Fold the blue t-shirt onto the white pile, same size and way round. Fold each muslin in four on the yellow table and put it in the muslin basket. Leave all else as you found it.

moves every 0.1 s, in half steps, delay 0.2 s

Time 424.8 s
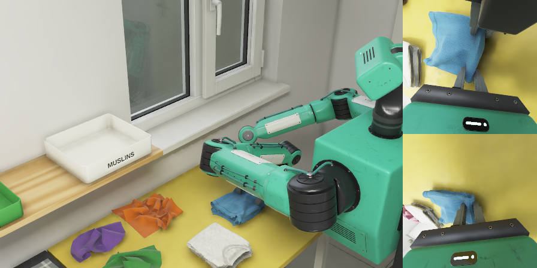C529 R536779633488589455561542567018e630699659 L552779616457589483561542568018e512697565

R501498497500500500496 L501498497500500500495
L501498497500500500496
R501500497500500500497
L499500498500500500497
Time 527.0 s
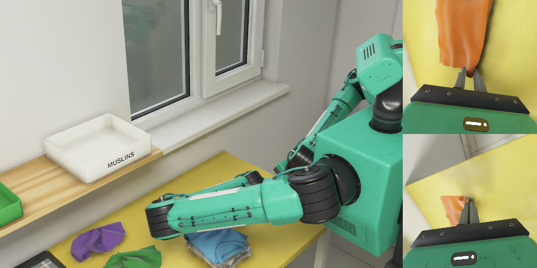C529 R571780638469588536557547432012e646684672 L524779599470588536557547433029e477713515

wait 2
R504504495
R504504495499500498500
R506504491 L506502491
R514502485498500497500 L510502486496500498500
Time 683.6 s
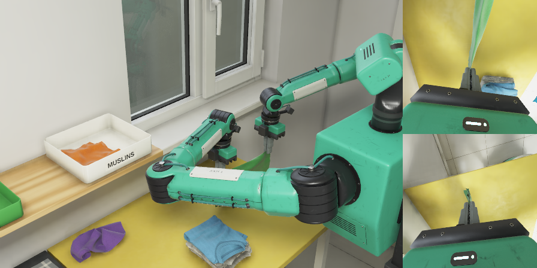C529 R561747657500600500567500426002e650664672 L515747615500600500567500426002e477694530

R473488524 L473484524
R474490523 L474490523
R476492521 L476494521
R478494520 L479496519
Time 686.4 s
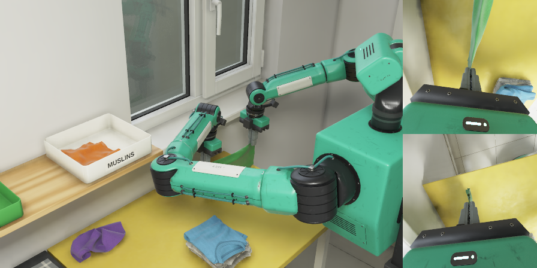C529 R549748669497600503567504426002e639665671 L503747627497600503567505426002e479693536

R513518487507500507500 L511518485506500505500
R516518484506500505500 L513518484508500504500
R515518483506500505500 L515518483508500504500
R515518480506500505500 L516518481506500505500
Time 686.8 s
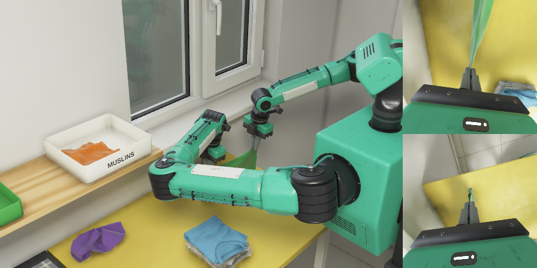C529 R551752667492599508567511426002e643666671 L505751625492599508567511426002e478694533

R515520480506500505500 L518520480507500507500
R518522480507500507500 L518522480507500507500
R518522480507500507500 L518522480506500505500
R520522479506500505500 L518522480506500505500
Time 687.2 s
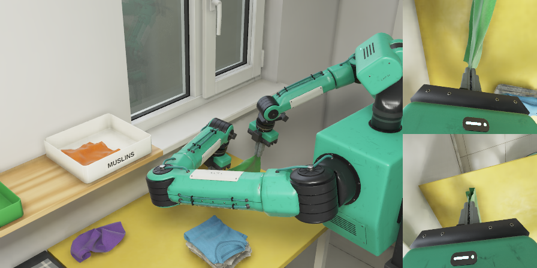C529 R554756663488598513566518427002e646668672 L508755621488598513566518427002e477697529

R520522479506500505500e508506502 L519522478507500507500
R520522479506500505500 L519524478507500507500
R519522478507500507500 L519522478506500505500
R519524478507500507500 L519522478506500505500e500508493
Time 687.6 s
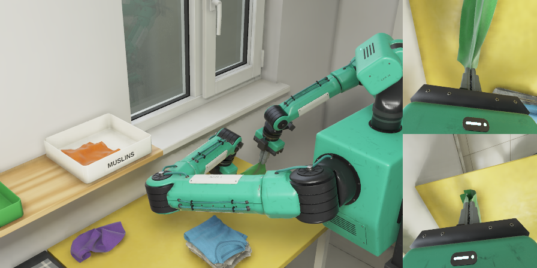C529 R558762659484597518565524428002e649670672 L512761617483597518565525428002e476700526

R520522479506500505500 L521522478507500507500
R520522479506500505500 L521522478507500507500
R519522478507500507500 L520522476506502505500
R519520478507500507500 L519520478508502504500
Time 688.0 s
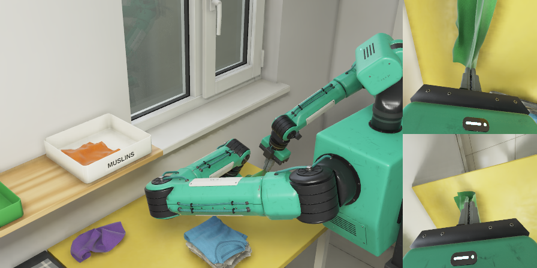C529 R562767654479595523564531429002e651673673 L517766612478595523564532430002e476703524

R520520479506500505500 L519520478506500505500
R520518479505500504500 L520520479506500505500
R519518478505500504500 L518516480506500505500
R517516479506500505500 L517516479505500504500
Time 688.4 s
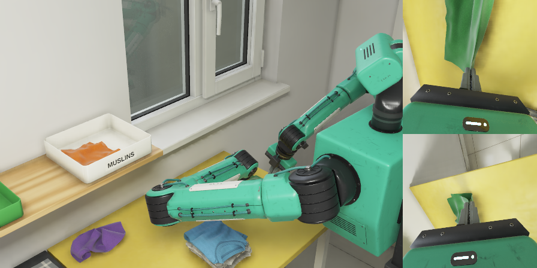C529 R566772650475593528562537431002e653677673 L520771608475593528562538431002e476707521

R518516480505500504500e503514501 L517516479505500504500
R516514481505500504500e500512500 L516514481505500504500
R515512483505500504500 L516514481503500505500
R515512483503500505500 L516512484503500505500
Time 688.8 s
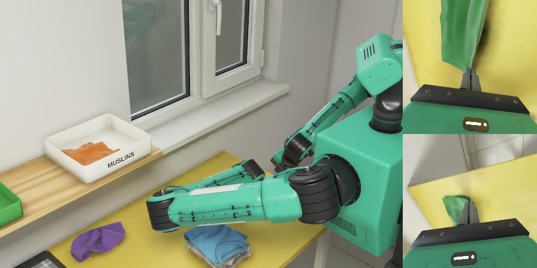C529 R570776646472591531561542433002e654682673 L524775604472591532561542433002e477710519

R513512484502500503500 L514510485504500502500
R513510487504500502500 L513508487504500502500
R511508488504500502500 L511508488
R509506489 L509508489502500503500
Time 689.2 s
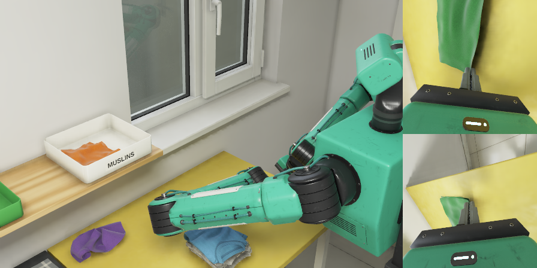C529 R573779642469589533560545434002e655685673 L527778601470589534560546434002e478713518

R505502494501500502500
hold
hold
hold
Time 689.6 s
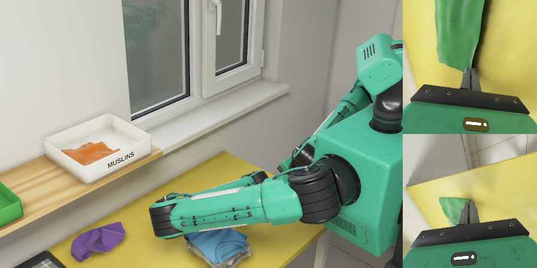C529 R575780641468588535559547434002e656687672 L529779599468588535559547435002e479715518

hold
R501498497500500500540 L501498497500500500540
R501498497500500500540 L501498497500500500540
R502498499500500500533 L502498499500500500533
hold
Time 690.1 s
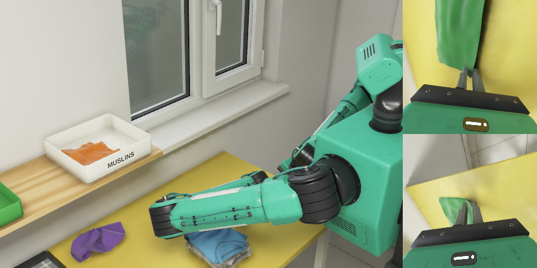C529 R575780641468588535559547434023e656687672 L528779599468588535559547434023e479715518

hold
hold
R509506492 L508506490
R516498484 L513500484
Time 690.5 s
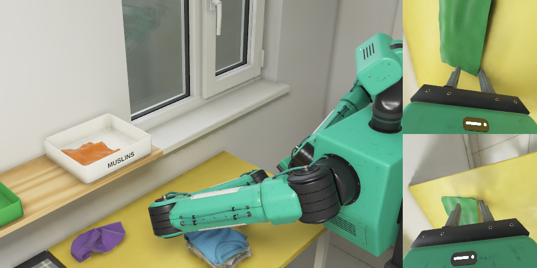C529 R574779641468588536559548435044e656687672 L528778600467588536559548435044e479715518

R523488477 L520490479498500497500
R516476481497496495500 L520480479498498497500
R508468490496492491500 L513472487498494494500
R502462496495490489500e495454503 L510468490498488489500e496484505
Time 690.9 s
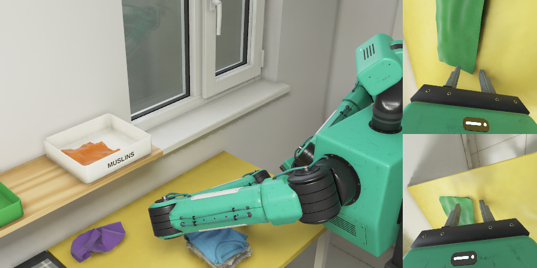C529 R577777638468588535559547435045e657687672 L530777597468588535560547435046e479715518

R502458496493486486500 L510464493497484488500e497486507
R501462497493484483500 L512464497497484488500
R499470498494482485500 L512470499498482487500
R494476502494478487500 L509478503499478488500
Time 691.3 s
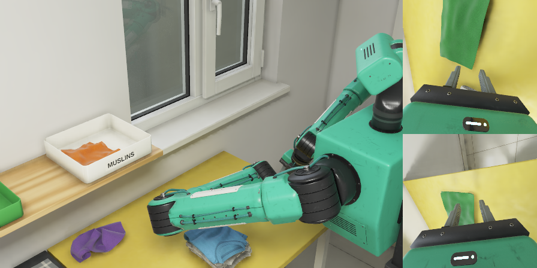C529 R577769638474592528569538439045e657678673 L533770595472591530569541440046e478713518

R489480505494476487500 L509484506500476490500
R482484510494476487500 L511486509503476491500
R476484511494474487500 L511486512503474491500
R470484516494474487500 L512486514503474491500
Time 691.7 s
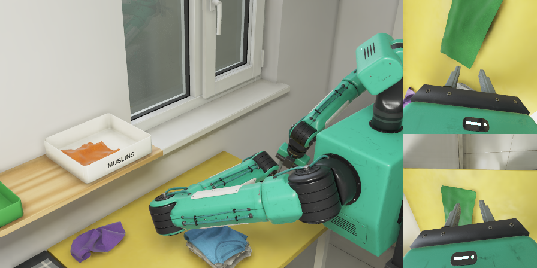C529 R575765639480596519582527450045e656670673 L535765597476593526581534453046e479714520

R465486519494472487500 L513486515503474491500
R460488520494472487500 L513490515503472491500
R458488519494472487500 L514490517502472489500
R456490518494472487500 L515492519502472489500
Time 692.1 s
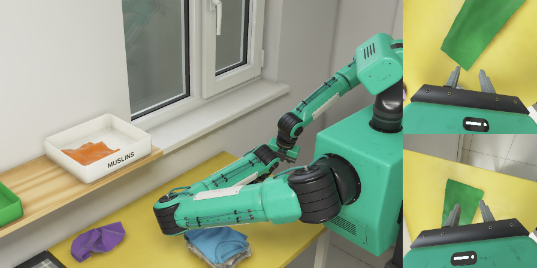C529 R568762643486598511593516467045e651665672 L537762600478595523591528471046e482716524

R457490515494470487500e453496491 L515494519503472491500e515510521
R462494512494470487500e453498491 L514496517503472491500
R466494507495472489500 L511496516503472491500
R468498500493470493500 L513498515503470491500
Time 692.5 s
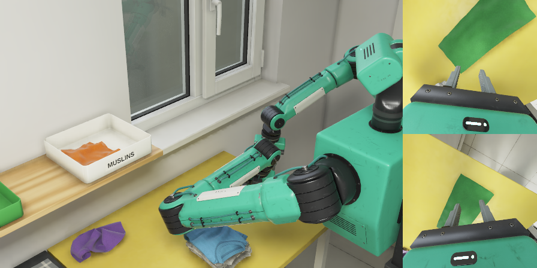C529 R559760647495600503599505488045e642663671 L540761605481596520597521492046e485720528

R473500496491470494500 L513500515503472493500
R475504495492470496500 L511502516504472495500
R475504493493470497500 L511504516505472494500
R473508489493470497500 L511506516505472494500
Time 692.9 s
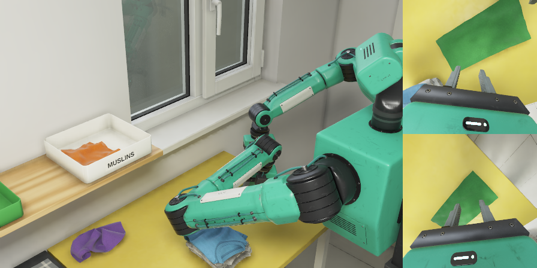C529 R552760648501600497599499511045e634665669 L543761608483597518598515514046e489723532

R473510489493472497500e463516489 L510508515504474495500
R473512489493472497500 L510510515503474493500
R475512488493474497500 L509510516503474493500
R475514485493474497500 L510510515504476495500
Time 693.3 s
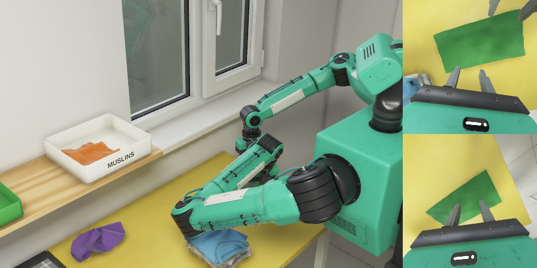C529 R546762646505600492594498533045e627668668 L545763612484597517593510535046e494728535

R475514485493476497500 L509512513502478496500
R477516484493478497500 L508512512502478496500e515510507
R480516485494478499500 L506512513504480495500e513508505
R483516485494480499500 L507512510504482495500
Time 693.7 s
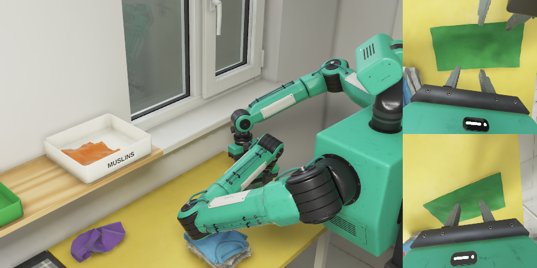C529 R540766643509599487586498551045e620673665 L547766616485598515585505552046e498732537

R483514485494482499500 L507512510502482496500
R485512486497484499500 L507510510503484498500
R488512486497486499500 L506508508503488498500
R494506492497492499500 L502504503502492499500
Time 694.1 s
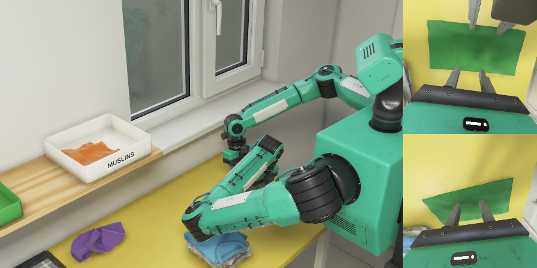C529 R536770640513598484578500563045e614678662 L548769619486598515577501564046e501734538

hold
R501498497
hold
L501500497
R502504499 L502504499
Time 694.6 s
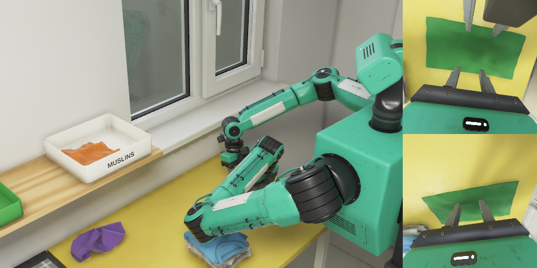C529 R535771639514598484574501567045e612680661 L549770620486598515574500567046e503735538

R500508500 L501508502
R500514500 L501514502
R500518500 L501520502
R501520502e488510494 L501522502
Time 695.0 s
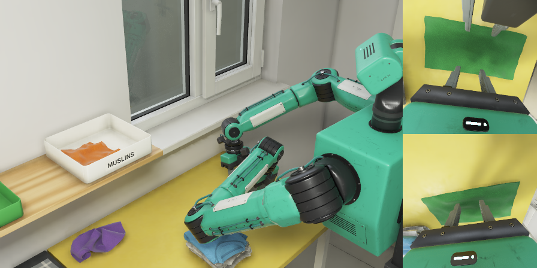C529 R534772639514598484574501567045e611681661 L549772620486598515574500567046e503736538

R501522502 L502522503
R501522502 L502520503
R501520502 L501520504
R500514500 L499516503
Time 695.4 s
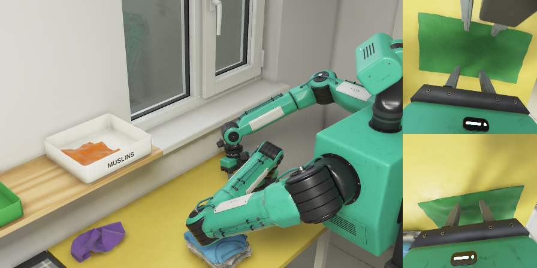C529 R534778640514598484574501567045e610683660 L549777621486598515574500567046e504737537

R500510500 L500510500
L502504499
R501500497
hold
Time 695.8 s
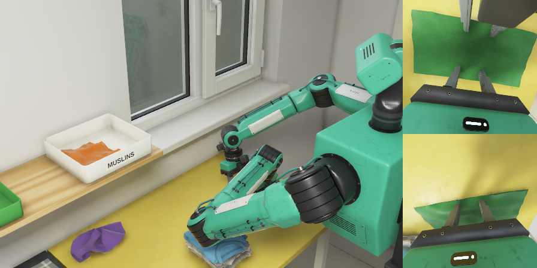C529 R534781640514598484574501567045e610685660 L549780622486598515574500567046e505739537

hold
R502502499 L501502497
R502504499 L501504497
R502504499 L500506500
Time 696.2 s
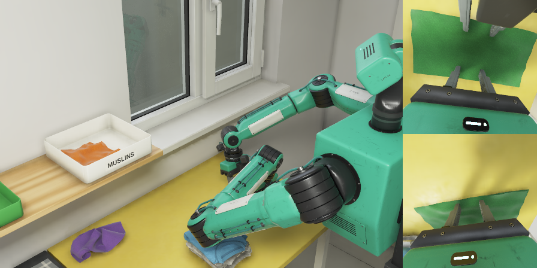C529 R534781640514598484574501567045e610686659 L549780622486598515574500567046e505739537

R502504499 L500504500
L502502499
hold
hold
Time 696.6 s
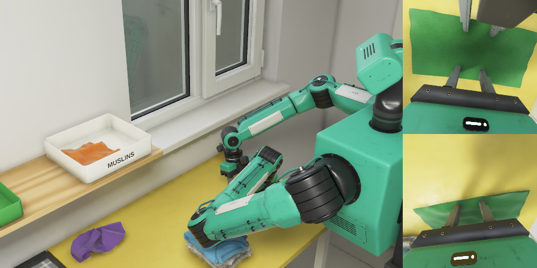C529 R534782640514598484574501567045e610686659 L549781622486598515574500567046e505739537

R502502499500500500497 L501502497500500500497
hold
R502502499500498500497 L501502497498500501497
hold
R501502497500500500497 L501502497500500500497
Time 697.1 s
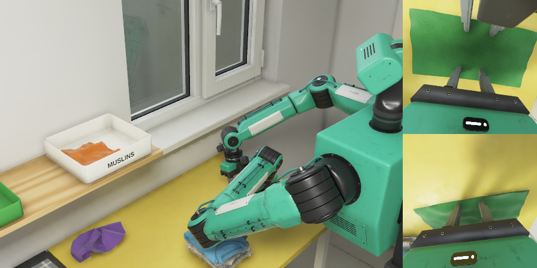C529 R534782640514598484574500567042e610686659 L549781622486598516574500567043e505739537

hold
R502502499500500500497 L501502497500500500497
hold
R502502499500500500497 L499502498498500501497
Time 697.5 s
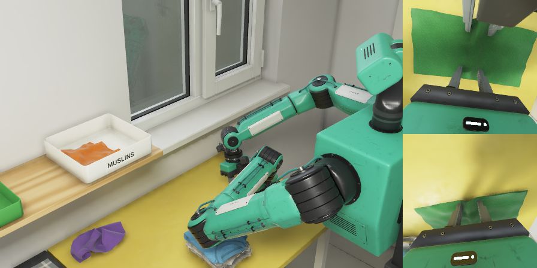C529 R534782640514598484574500567036e609686659 L549781622486598516574500567037e505739537

hold
R502502499500500500497 L501502497500500500497
hold
R501502497500500500497 L501502497500500500497
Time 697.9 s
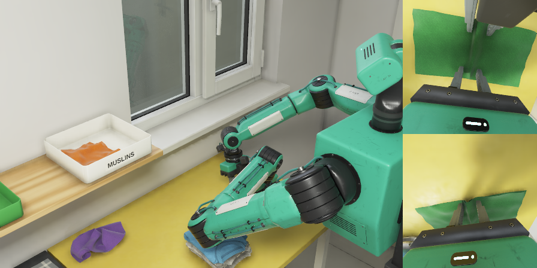C529 R534782640514598484574500567031e609686659 L549781622486598515574500567031e505739537

hold
R502502499500500500497 L499502498498500501497
hold
R502502499500500500497 L501502497500500500497
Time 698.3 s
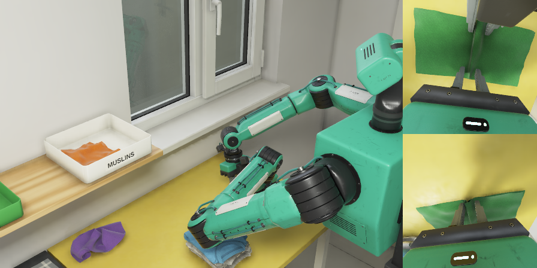C529 R534782640514598484574500567025e609686659 L549781622486598516574500567025e505739536

hold
R502502499500500500497 L501502497500500500497
hold
R502502499500500500497 L502502499498500501497
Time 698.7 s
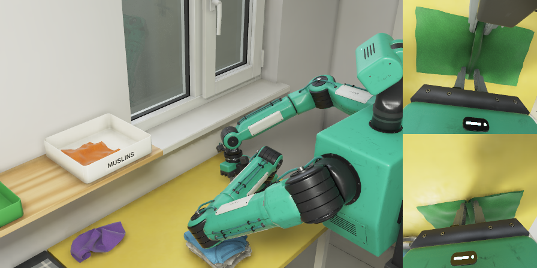C529 R534782640514598484574500567019e609686659 L549781622486598516574500567020e505739537

hold
R502502499500500500497 L499502498500500500497
hold
L501502497500500500497
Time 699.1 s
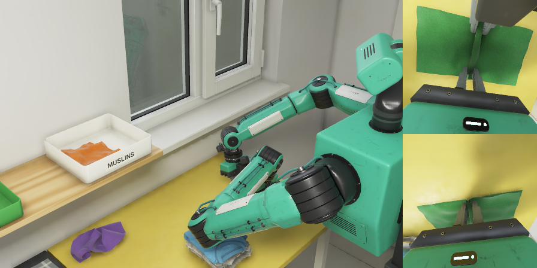C529 R534782640514598484574500567013e609686659 L549781622486598515574501567014e505739537

hold
L501502497500500500497
hold
hold
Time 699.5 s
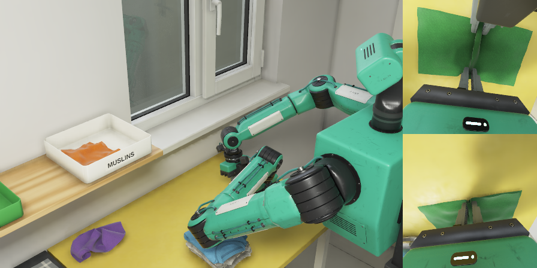C529 R534782640514598484574500567012e609686659 L549781622486598515574500567007e505739537

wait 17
R502502499500500500494
R502502499500500500494
R502502499500500500494
R502502499500500500495
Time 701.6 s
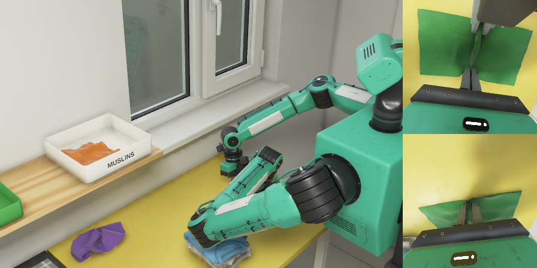C529 R534782640514598484574500567009e609686659 L549781622486598516574500567002e505739537

R502502499500500500495
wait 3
R503496498 L502496499
R503490498 L502490499
R502482499 L502480499
R502474499 L501474497e492486510
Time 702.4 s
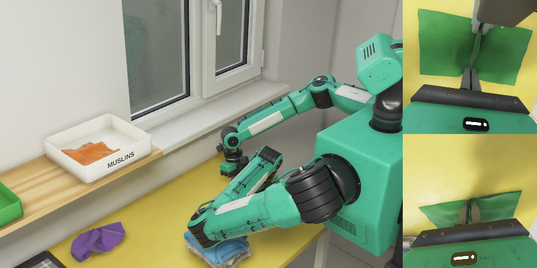C529 R534782640514598484574500567008e610686659 L549781622486598515574500567002e505739537

R502472499 L501474497
R502474499 L499476498
R502480499e497488499 L502478499
R501484497e493486497 L502482499
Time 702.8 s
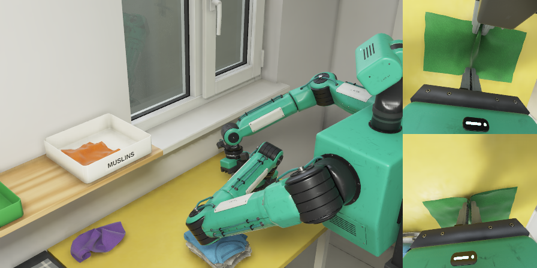C529 R534777640514598484574501567008e611684660 L549776621486598516574500567002e504737538

R501490497e496496498
hold
hold
hold
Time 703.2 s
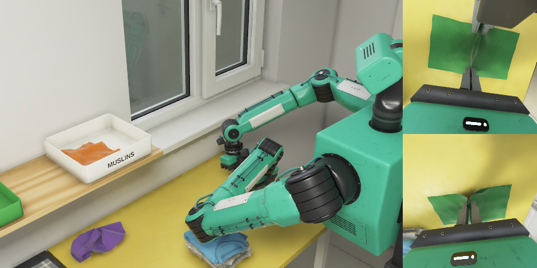C529 R534774640514598484574500567008e611681660 L549773621486598515574500567002e504736539

L502498499500500500532
hold
hold
L499498498
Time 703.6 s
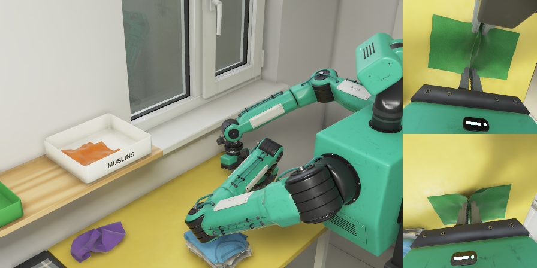C529 R534774640514598484574501567008e611681660 L549773622486598515574500567016e504736539

L499500498
L501504497
L502510496
L502514496
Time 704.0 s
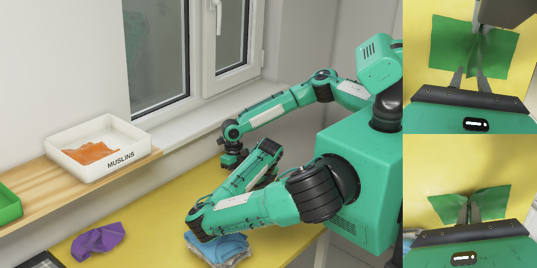C529 R534774640514598484574500567008e611681660 L549773622486598515574500567034e504736539

L502516496
L502516496
L502514496
L502510496
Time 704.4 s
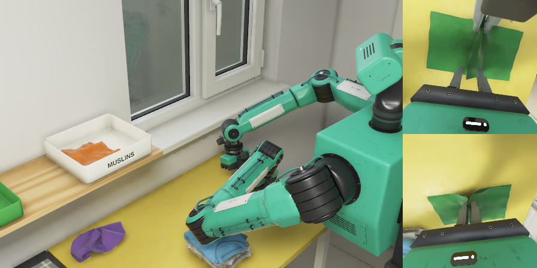C529 R534774640514598484574500567008e611681660 L549776621486598515574500567034e504737538

L501506497
hold
hold
L502498499
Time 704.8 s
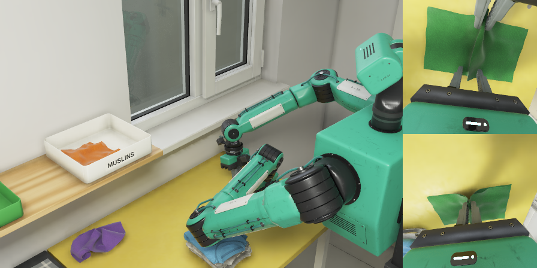C529 R534774640514598484574500567008e611681660 L549779621486598515574500567034e504738537

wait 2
L502498499500500500497
hold
L502498499500500500497
hold
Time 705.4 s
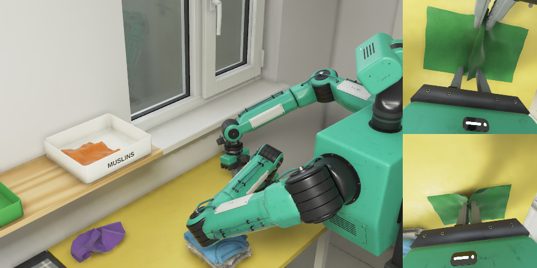C529 R534774640514598484574500567008e611681660 L549779621486598515574500567031e505738537

L501498497500500500497
hold
L501498497500500500497
hold
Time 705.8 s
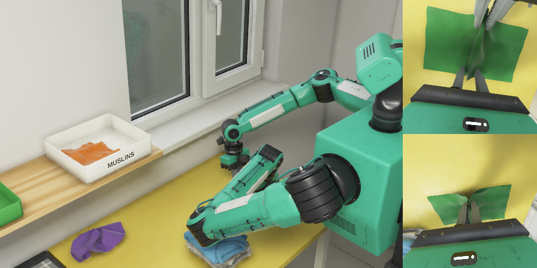C529 R534774640514598484574500567008e611681660 L549779621486598515574500567025e505738537

L500498500500500500497
hold
L502498499501500502497
hold
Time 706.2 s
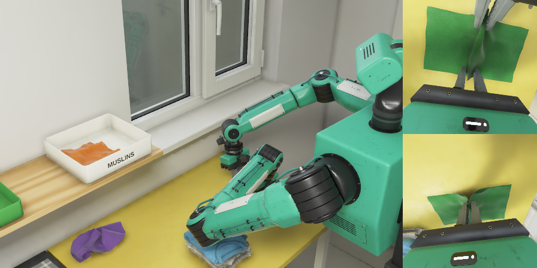C529 R534774640514598484574500567008e611681660 L549779621486598515574500567019e505738537

L501498497500500500497
hold
L501500497500500500497
L502500499
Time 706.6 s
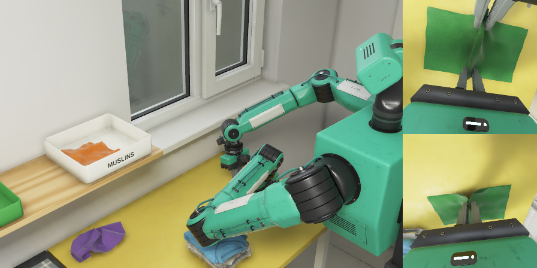C529 R534774640514598484574500567008e611681660 L549779621486598515574500567013e505738537

L502498499500500500497
hold
L502498499500500500497
hold
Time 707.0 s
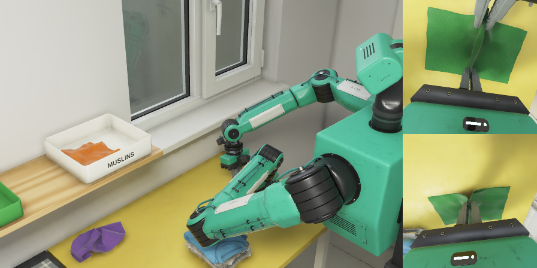C529 R534774640514598484574500567008e611681660 L549779621486598515574500567004e505738537

hold
L499498498
hold
L501498497500500500508
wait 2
